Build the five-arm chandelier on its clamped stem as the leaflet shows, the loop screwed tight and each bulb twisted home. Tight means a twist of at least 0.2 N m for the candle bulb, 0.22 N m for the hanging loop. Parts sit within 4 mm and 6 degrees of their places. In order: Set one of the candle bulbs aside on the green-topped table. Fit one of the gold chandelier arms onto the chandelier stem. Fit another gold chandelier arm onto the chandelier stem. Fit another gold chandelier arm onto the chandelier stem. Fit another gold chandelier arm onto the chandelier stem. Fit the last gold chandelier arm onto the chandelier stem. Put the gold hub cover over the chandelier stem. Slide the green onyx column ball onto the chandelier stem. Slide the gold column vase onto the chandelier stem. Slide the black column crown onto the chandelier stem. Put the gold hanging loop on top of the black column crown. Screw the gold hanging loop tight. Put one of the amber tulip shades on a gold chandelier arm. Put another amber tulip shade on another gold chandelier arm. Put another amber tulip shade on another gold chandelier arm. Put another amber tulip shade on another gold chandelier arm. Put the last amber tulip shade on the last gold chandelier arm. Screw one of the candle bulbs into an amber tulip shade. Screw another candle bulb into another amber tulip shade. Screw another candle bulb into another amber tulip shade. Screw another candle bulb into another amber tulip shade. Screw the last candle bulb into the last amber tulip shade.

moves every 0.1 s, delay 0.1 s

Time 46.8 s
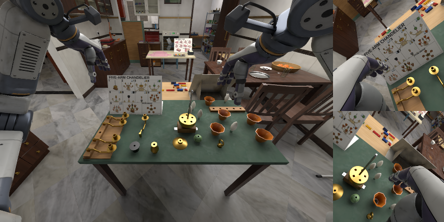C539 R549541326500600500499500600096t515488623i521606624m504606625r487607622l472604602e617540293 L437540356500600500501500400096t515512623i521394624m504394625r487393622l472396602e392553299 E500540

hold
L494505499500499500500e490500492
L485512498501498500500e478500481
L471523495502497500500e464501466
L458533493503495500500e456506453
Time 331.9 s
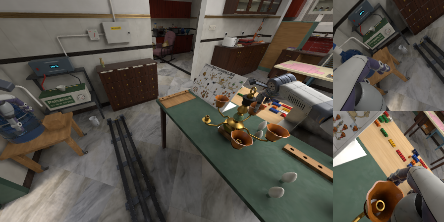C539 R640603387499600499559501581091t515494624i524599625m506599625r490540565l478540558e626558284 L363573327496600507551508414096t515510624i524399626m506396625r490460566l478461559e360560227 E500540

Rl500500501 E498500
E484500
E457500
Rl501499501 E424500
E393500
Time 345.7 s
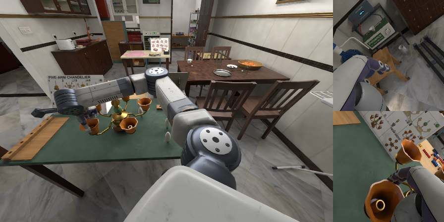C539 R403603347500600497455503589086t515496624i524598625m507597625r490540562l478540557e491549359 L350573151492600500599508506096t515510624i524399626m506396625r490460566l478461559e437560102 E437540

Rr500500502l500500501
Rt500495500i500504500m500505500r500500502l501500501
Rt500493500i500506499m500507500r500500502
R500499500
R500497500l500499501
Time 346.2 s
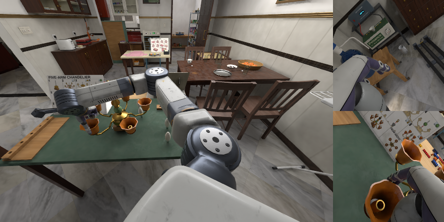C539 R403603347500600497455503589096t515490624i524603625m507603625r490540566l479540559e491549359 L350573151492600500599508506096t515510624i524399626m506396625r490460566l478461559e437560102 E437540

R500496500i500501500
R500496500
R499494501t500509501i500494501m500494500
R498481505t500515501i500487501m500488500
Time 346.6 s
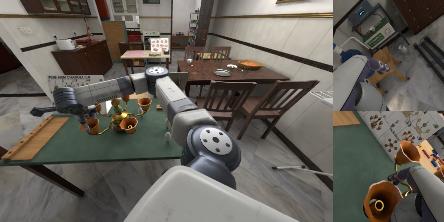C539 R403601347500600497455503589096t515492624i524602625m507603625r490540566l479539559e491549359 L350573151492600500599508506096t515510624i524399626m506396625r490460566l478461559e437560102 E437540

R495468512500499500500t500513500i500488500m500488500
R489462527500498500500t500510500i500491499m500488500
R483462540500496500500t500510500i500490500m500488500
R480462547500495500500t500507500i500495500m500494500e495484496
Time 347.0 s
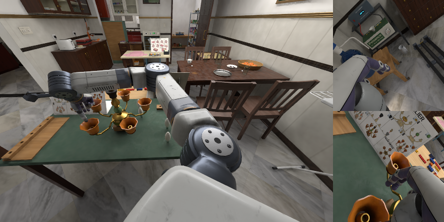C539 R398586357500600497452503588063t515508625i524587625m507586625r490540566l479539559e491544359 L350573151491600500599509506096t515510624i524399626m506396625r490460566l478461559e437560103 E437540

R480463548501496500500t500505500i500495500m500495500
R482463547501496501500t501500500i500500499m500499500
R486467546501495501500t500504500i500498500m500497500r500500499l500500499
R495473545501495501500t500501500i500497500r499500500l501500500
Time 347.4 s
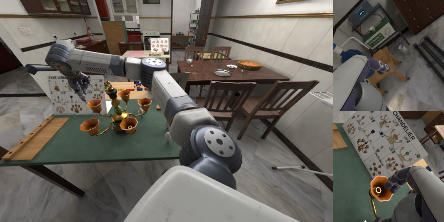C539 R391571377500600497446503584055t515512625i524583625m507582625r490540566l479539559e486539356 L350573151492600500599509506096t515510624i524399626m506396625r490460566l478461559e437560102 E437540

R505480545501496500500t500504499m500497499
R517488542501496500500t500499500i501500500m500499500r500500501l500500501
R527495540501496501500t500499500i500499500e522500510
R538503538501496501500i500499500e534505515
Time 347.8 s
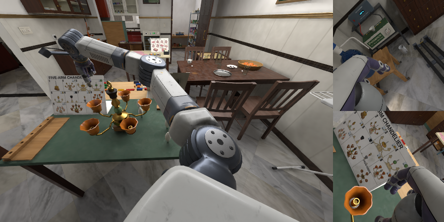C539 R397566395500600497441502581051t515514624i524581625m507580625r490540566l479539560e490538357 L350573151492600500599508506096t515510624i524399626m506396625r490460566l478461559e437560102 E437540

R547508537501496500500i500499500e542509516
R551513536501495500500e547512515
R552513536500495500500e547512511
R553513535500496500500e543512509
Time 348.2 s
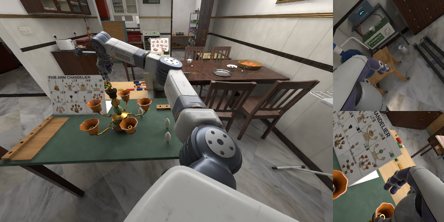C539 R417570410500600499435501576051t515514624i524580625m507580625r490540566l479539560e508542363 L350573151491600500599509506096t515510624i524399626m506396625r490460566l478461559e437560102 E437540

R552513535500496500500e539511506
R550515534500495500500
R548518533500495500500
R539524528501496500500
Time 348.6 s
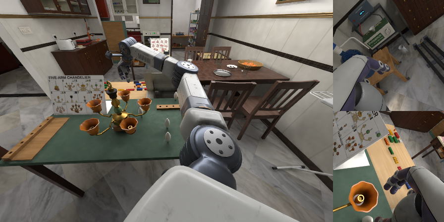C539 R438576425500600499430501572051t515514624i524580625m507580625r490540566l479539560e523547365 L350573151491600500599509506096t515510624i524399626m506396625r490460566l478461559e437560102 E437540

R529531523501496500500
R516541516500496500500
R507549511500496500500
R498556506501496500500
